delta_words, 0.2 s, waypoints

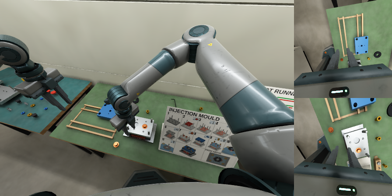R -92 516 232, 1 100 0, 62 0 78, 38. L -397 379 296, 1 100 0, 24 -1 97, 31. Base. Camera 1542, 0 74 67, 100 0 0

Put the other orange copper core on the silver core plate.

R left 50 down 48 near 13 cw 2 tipleft 1 L left 64 up 26 tipleft 1 B500500500
